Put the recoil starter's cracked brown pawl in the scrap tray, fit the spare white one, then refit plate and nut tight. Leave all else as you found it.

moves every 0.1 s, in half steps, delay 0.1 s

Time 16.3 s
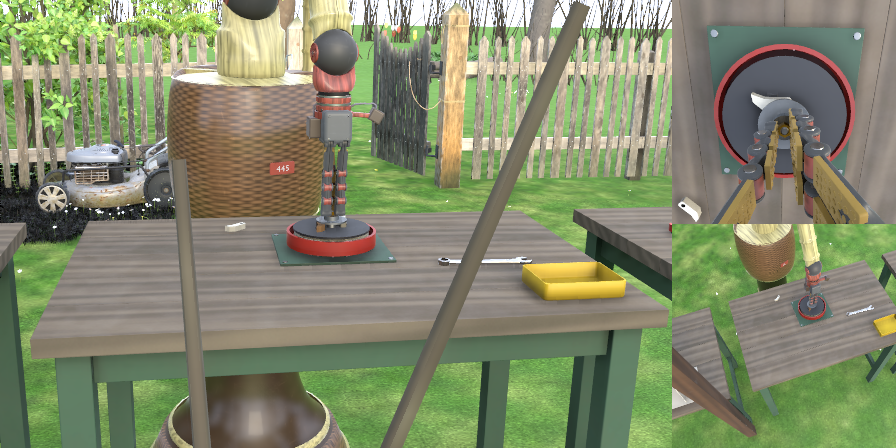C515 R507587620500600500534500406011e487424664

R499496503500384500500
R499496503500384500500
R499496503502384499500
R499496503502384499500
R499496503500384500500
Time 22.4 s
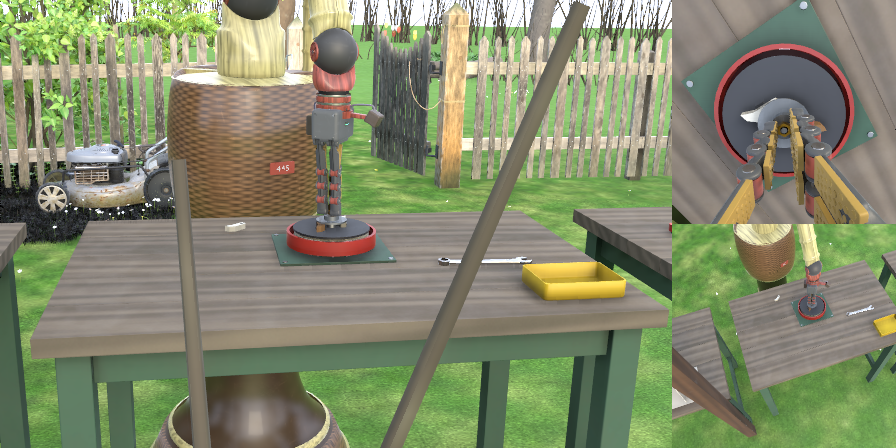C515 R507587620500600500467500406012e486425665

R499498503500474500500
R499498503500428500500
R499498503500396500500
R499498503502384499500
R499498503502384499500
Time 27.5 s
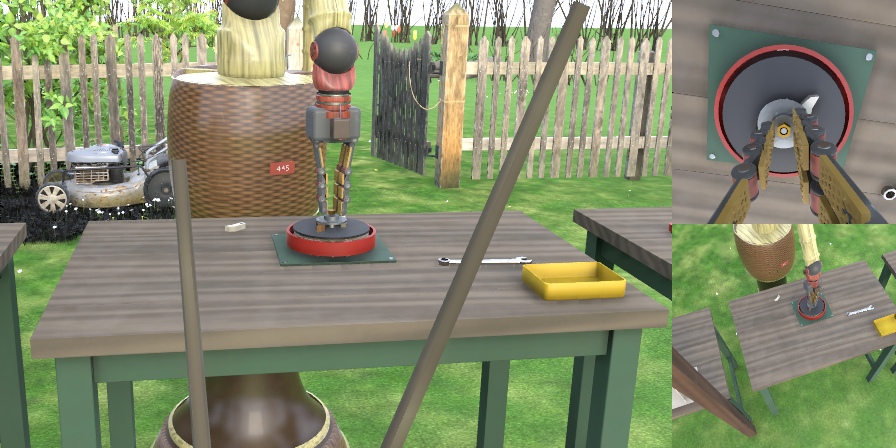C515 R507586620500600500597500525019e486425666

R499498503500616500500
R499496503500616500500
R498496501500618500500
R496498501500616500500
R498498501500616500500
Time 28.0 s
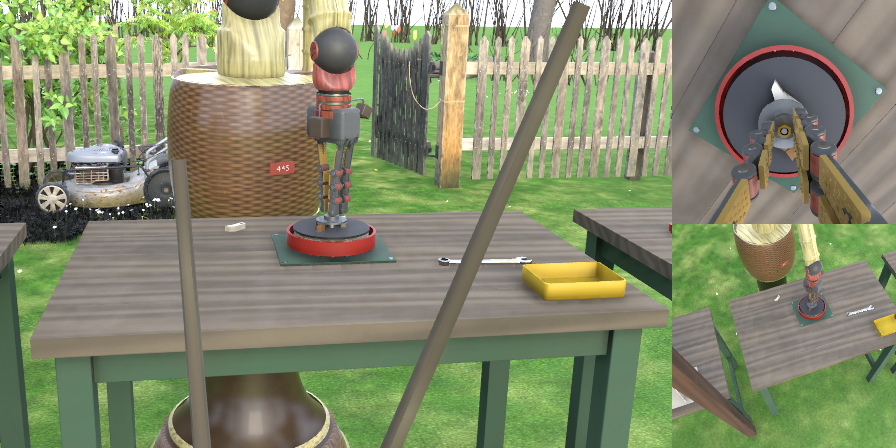C515 R507586620500600500567500426019e486425666

R499496503500616500500
R499496503500616500500
R499498503498608501488
R498498501498568501500
R498496501500524500500
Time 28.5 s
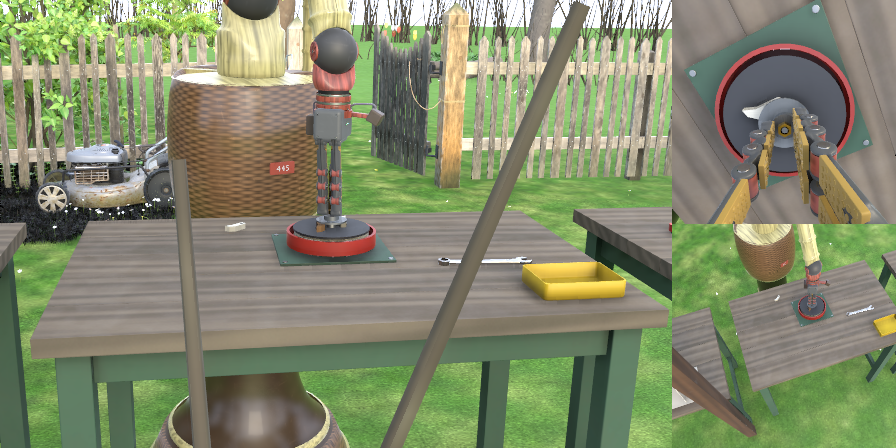C515 R507586620500600500472500404019e486425666

hold
hold
R499498503500500500500
hold
hold
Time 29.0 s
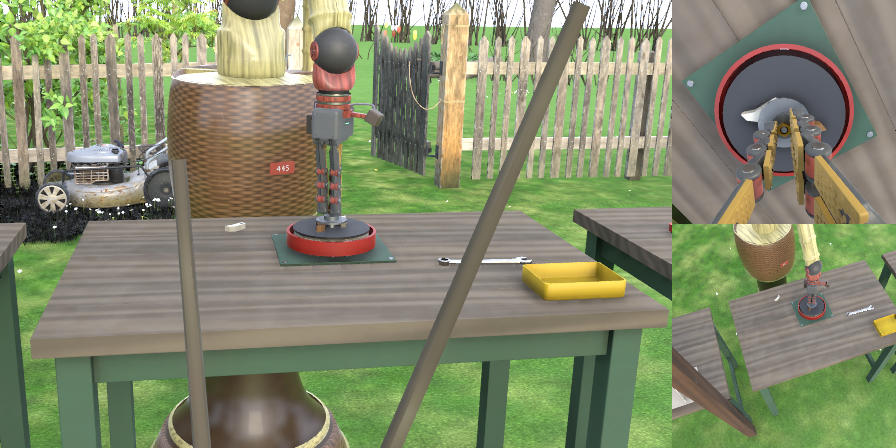C515 R507586620500600500467500406012e486425666

R499498503500492500500
R499498503500452500500
R499498503500408500500
R499498503500388500500
R499498503500384500500
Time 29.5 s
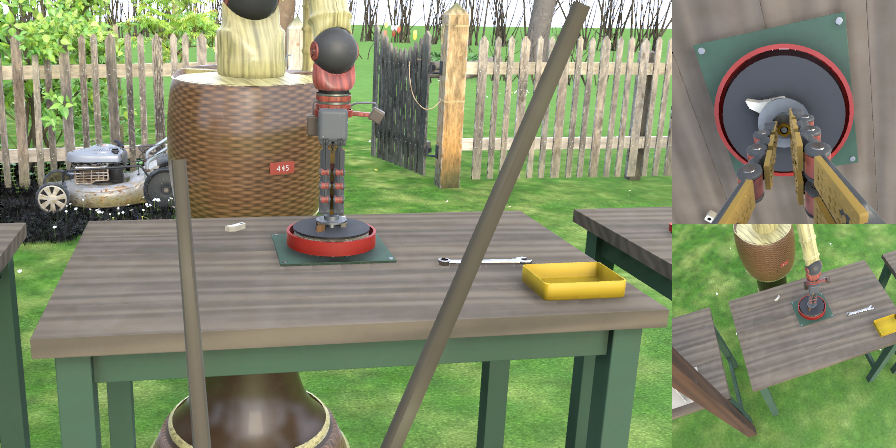C515 R507586620500600500513500401012e486425666

R499498503502384499500
R499498503502384499500
R499498503500384500500
R499498503500384500500
R499498503500384500500
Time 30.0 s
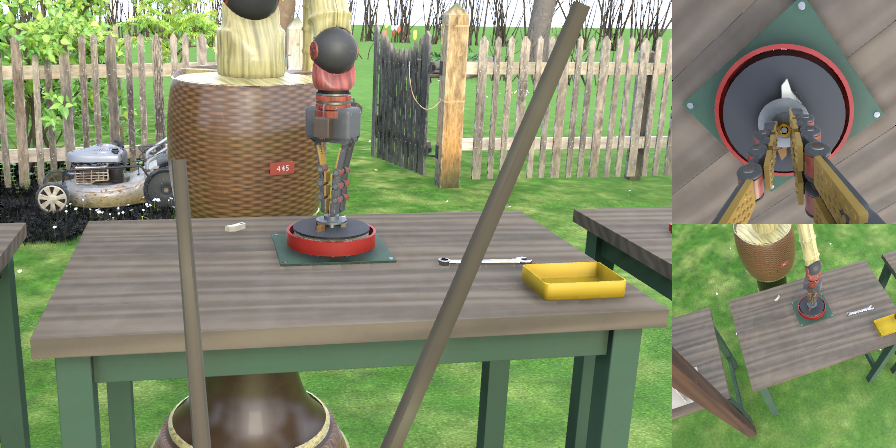C515 R507586620500600500594500465012e486425666

R499498504502384499500
R499498504502384499500
R499498504500384500500
R499498504500384500500
R499498504502384499500
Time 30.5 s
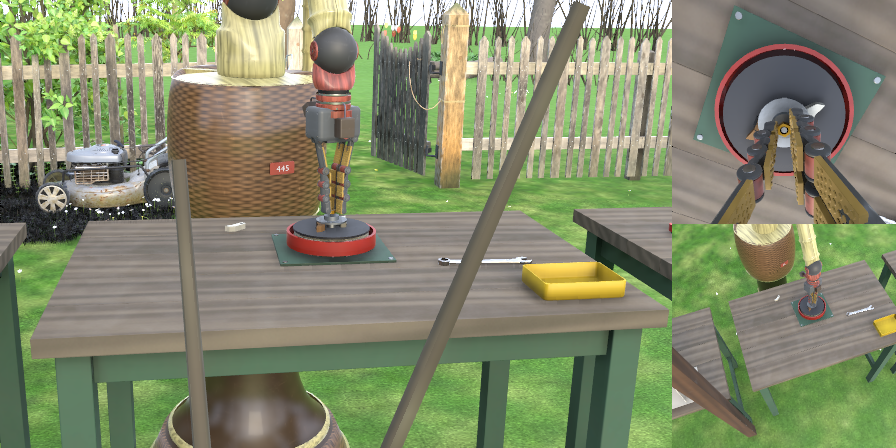C515 R507586620500600500574500567012e486425666

R497498503502384499500
R497498505500384500500
R497498505500384500500
R497498503500384500500
R497498503500384500500
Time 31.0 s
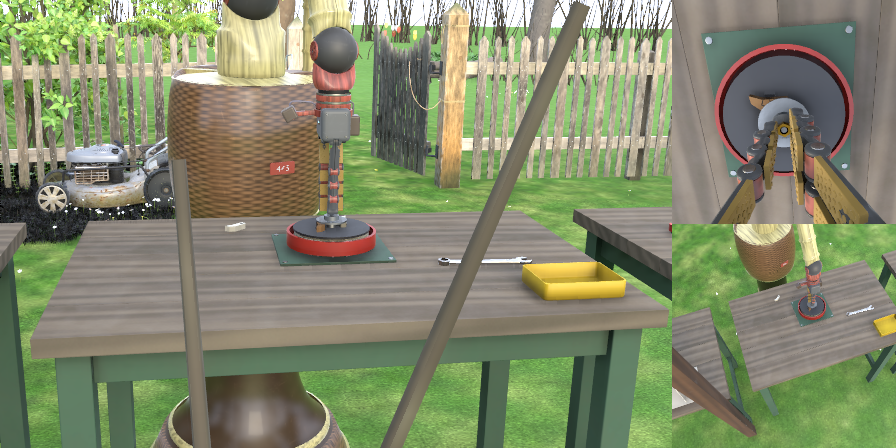C515 R507586620500600500475500597012e486425666

R497498503500382500500
R497498503500382500500
R497498503500384500500
R497498503500384500500
R497498503500392500500
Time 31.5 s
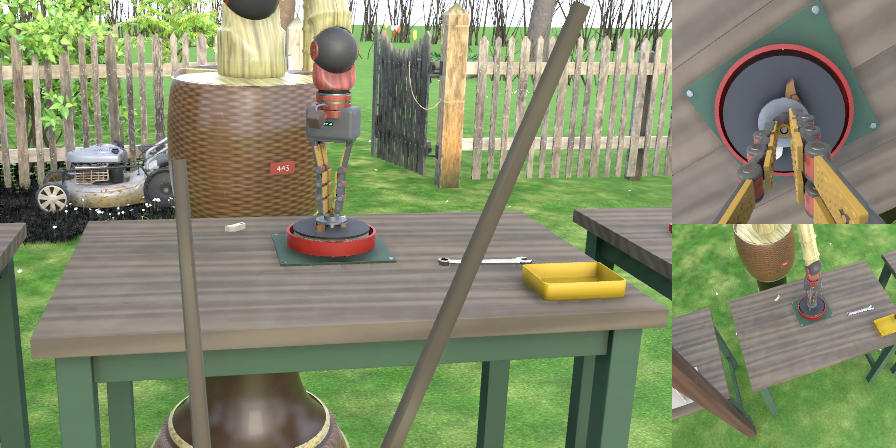C515 R507586620500600500402500522012e486425667

R497498503500432500500
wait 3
R499498503500500500510
R499498503500500500507
hold
hold
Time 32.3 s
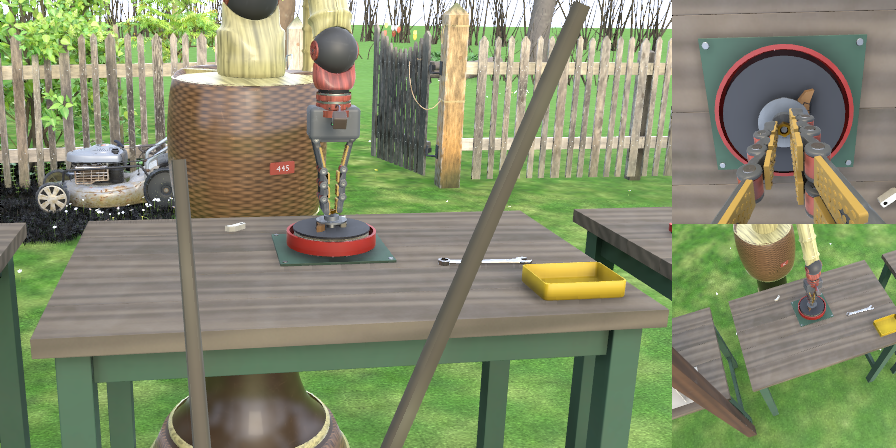C515 R507586620500600499402500480012e486425667

hold
hold
hold
hold
R498496501500526500500
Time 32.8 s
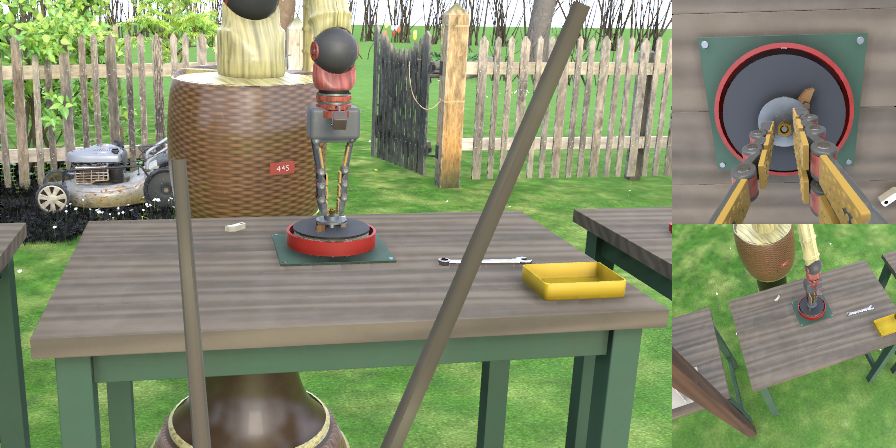C515 R507586620500600500402500481019e486425667

R498496501500572500500
R498496501500606500500
R498496501500616500500
R498496501500616500500
R498496501500616500500
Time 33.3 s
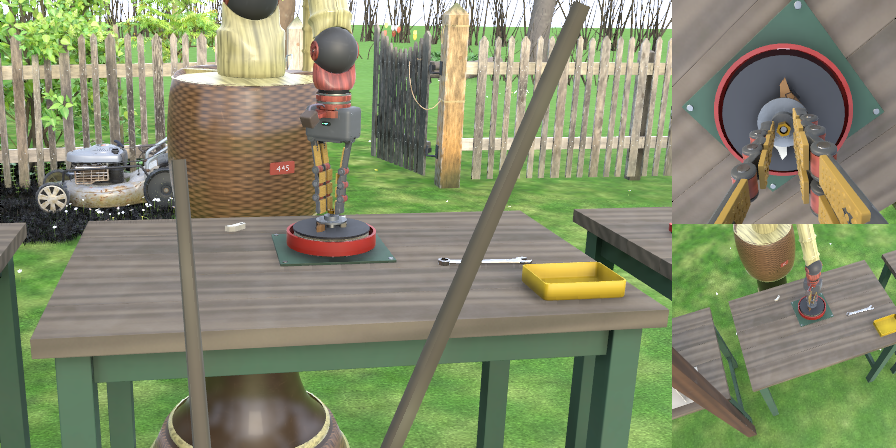C515 R507586620500600500417500556019e486425667

R499496503500616500500
R499498503500616500500
R499498503500616500500
R498498501500616500500
R498496501500616500500
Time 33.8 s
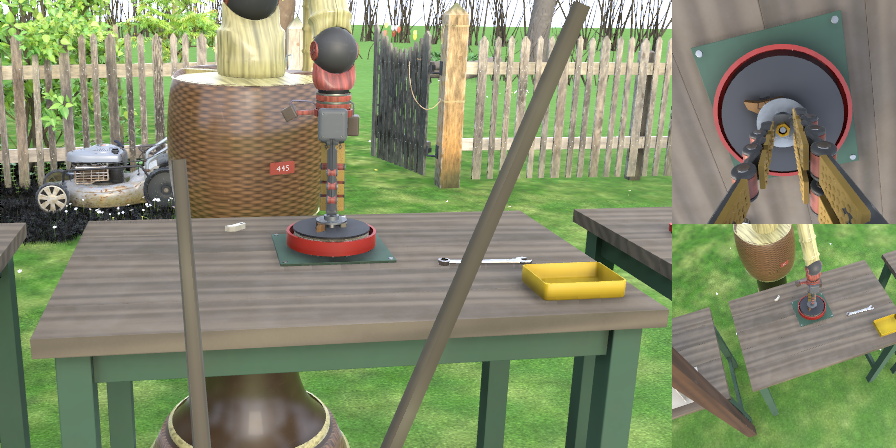C515 R507586620500600500512500599019e486425667

R498496501500616500500
R497496503500616500500
R497498503500616500500
R498498501500616500500
R500496500500616500500
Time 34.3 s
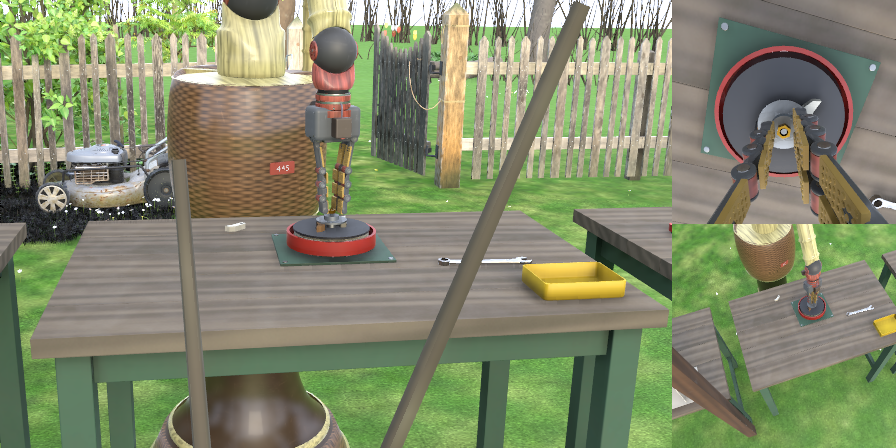C515 R506586620500600500593500536019e485425667

R498496501500616500500
R499498503500616500500
R499498503500616500500
R499496503500616500500
R498496501500616500500
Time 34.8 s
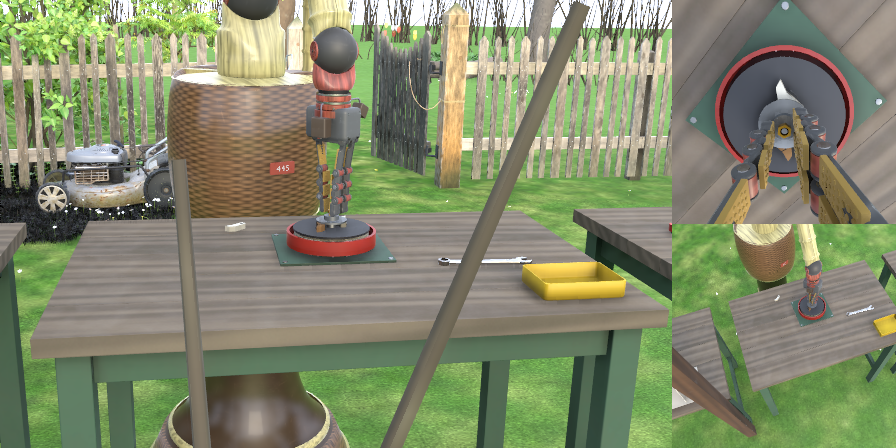C515 R507586620500600500575500434019e486425667

R498498501500616500500
R498498501500618500500
R499496503500618500500
R499496503500590500487
R499498503498542501500
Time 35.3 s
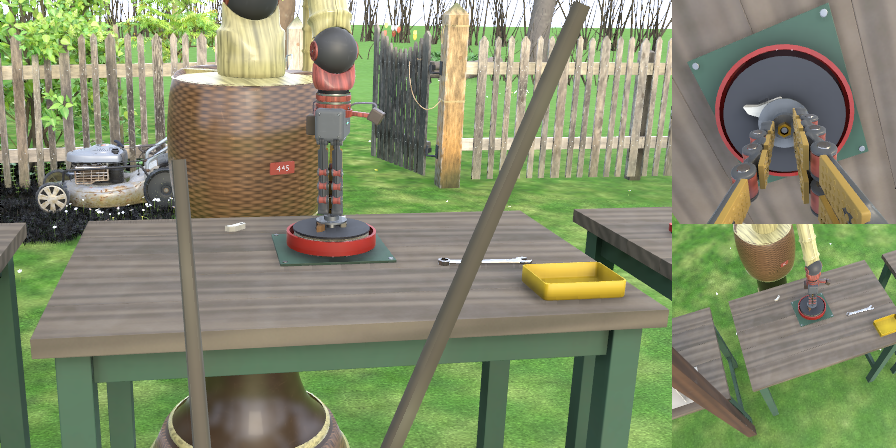C515 R507586620500600500477500403019e485425667

hold
R498496501500500500500
R498496501
hold
hold
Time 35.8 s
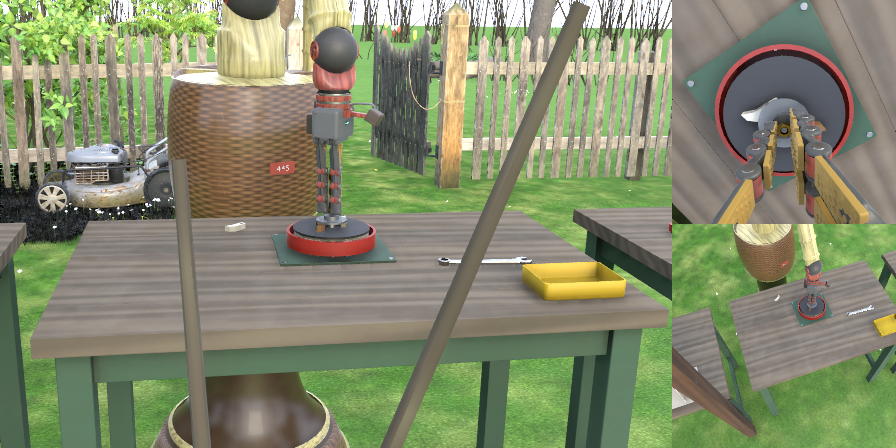C515 R507586620500600500467500405012e486425667

hold
hold
hold
R497496503500476500500
R497496503500432500500
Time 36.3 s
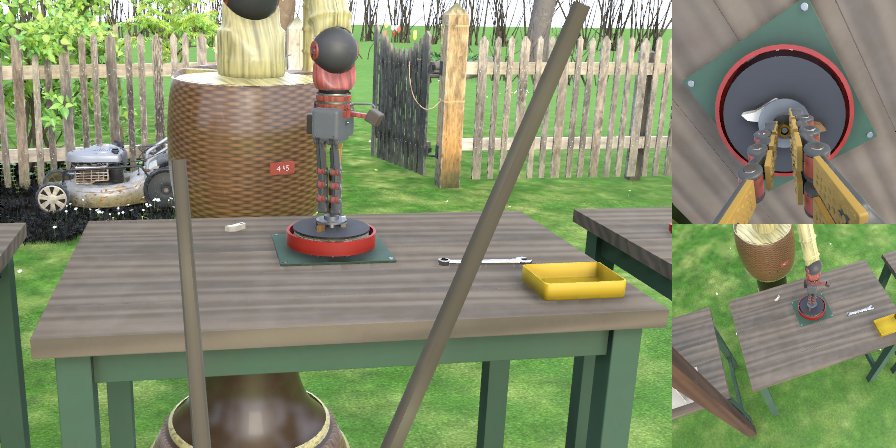C515 R507586620500600500470500405011e486425667

R497496503500402500500
R499496503500392500500
R499496503500390500500
R499496503500388500500
R499496503500390500500
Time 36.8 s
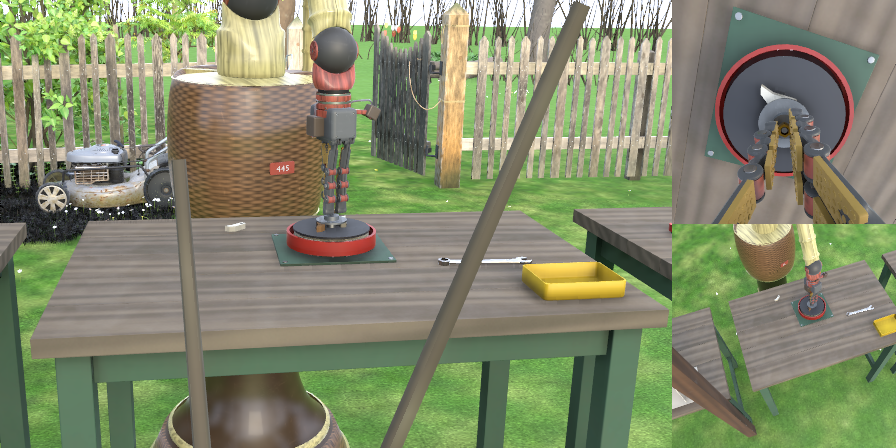C515 R507586620500600500558500419011e485425667

R499496503500390500500
R499496503500390500500
R499496503500390500500
R499496503500390500500
R499496503500390500500
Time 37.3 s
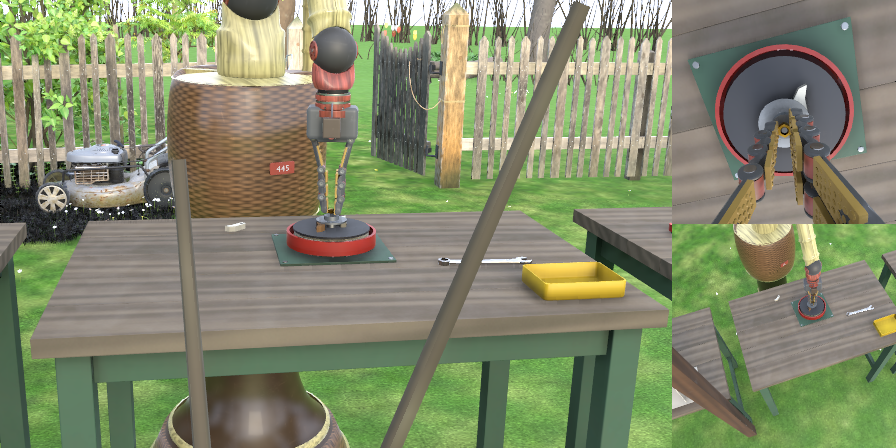C515 R506586620500600500600500508010e485425667

R499496503500390500500
R499496503500388500500
R499496504500388500500
R499496504500390500500
R499496504500390500500
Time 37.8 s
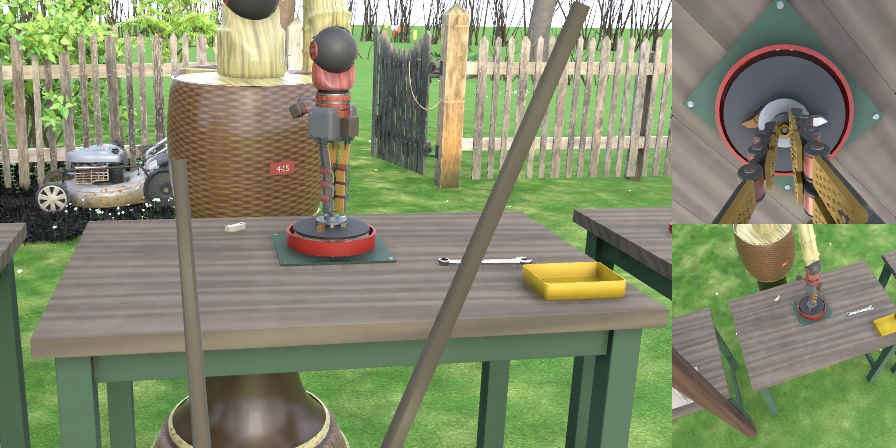C515 R507586620500600500543500590010e485425667

R499496504502390499500
R499496504502390499500
R499496504500390500500
R497494505500390500500
R497494505500390500500
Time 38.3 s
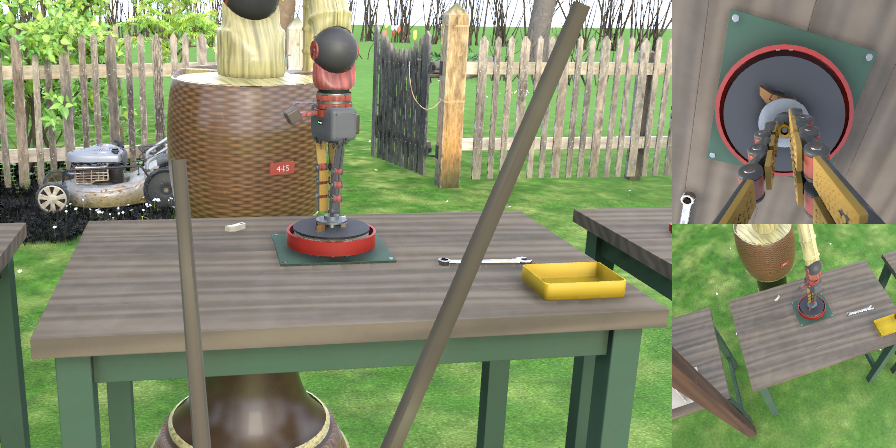C515 R507586620500600500445500583010e485425667

R497494503502414499500
R499496503502458499500
hold
hold
hold
R499490503
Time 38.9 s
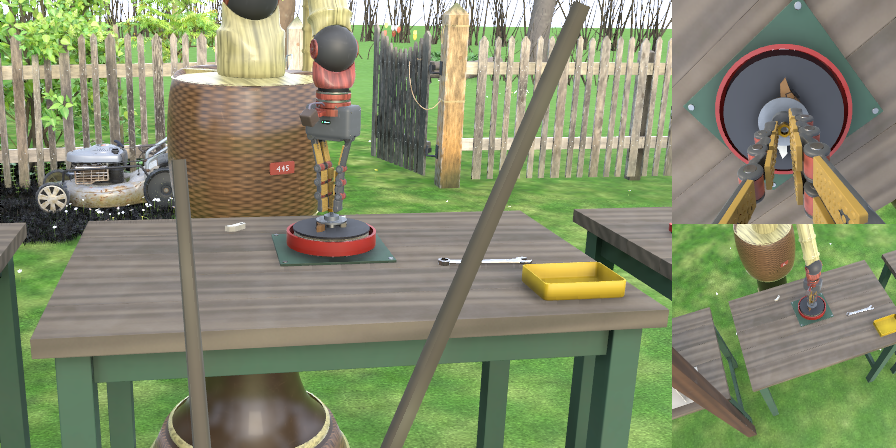C515 R507585620500600500412500547010e485425667

R499482503498500501500
R509466503496496499500
R528454502493492498500
R557456501490484495500
R583474506490476495500
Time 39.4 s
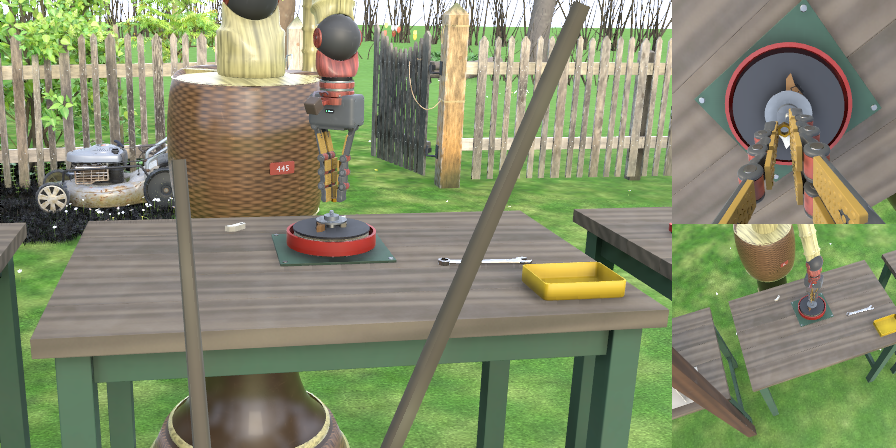C515 R509579620501600497410502545010e485420672

R599508507492470496500
R602540506497468499500
R592568505505472503500
R575582504510476505500
R548584506509484503500
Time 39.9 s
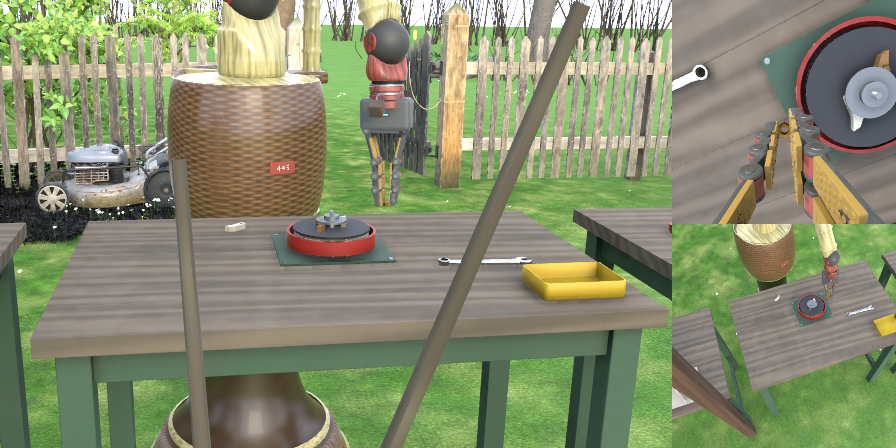C515 R535585622502600494402503520010e500427672

R525576507507492502500
R508556504502496499500
R499536503
R496518501
R496508501500500500510
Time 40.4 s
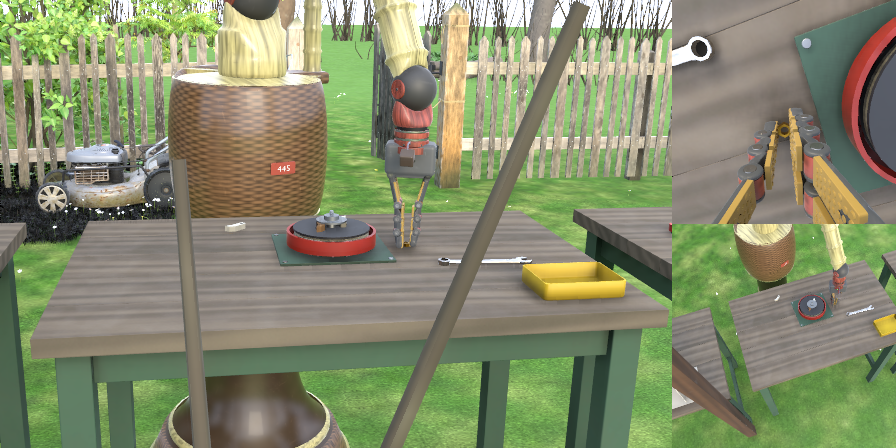C515 R542603622500600500401500512010e509443665

hold
hold
hold
hold
hold
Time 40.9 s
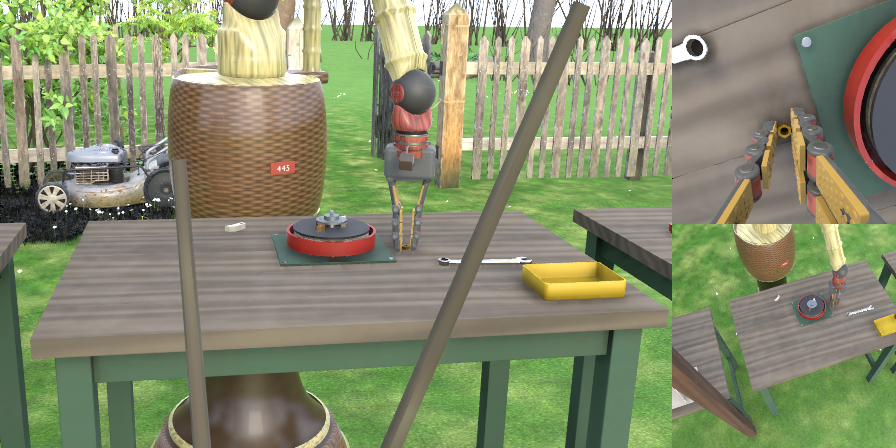C515 R542604622500600500401500511017e510444665

hold
hold
R496492501
R494480502
R492458500499502498500
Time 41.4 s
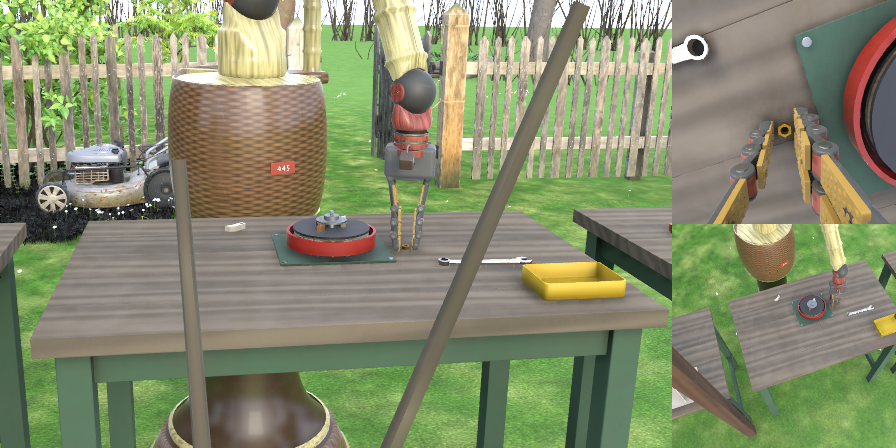C515 R542603622500600500401500511021e510444665

R485436500497502497519
R468416499492502496500
R447410498490502495500
R421416495492504494500
R404430494494506495500
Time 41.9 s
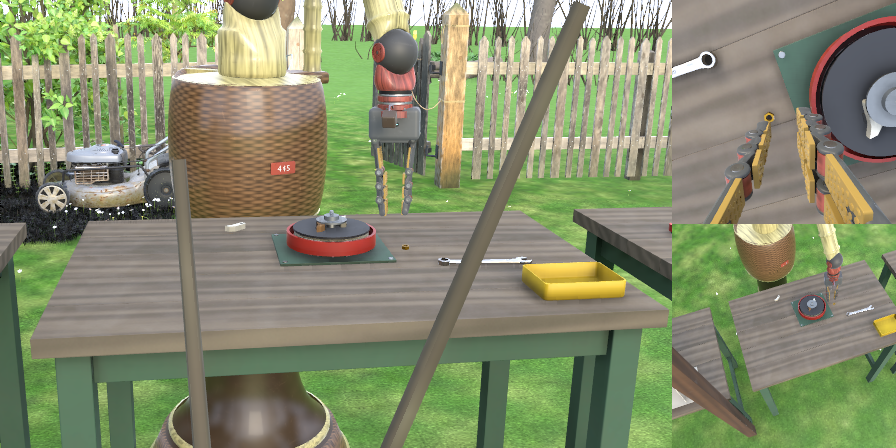C515 R534584622504600494401504513030e501428672

R395456493503506501500
R395488493508506506500
R417524494511504509500
R443548499513504507500
R469552501508502506500
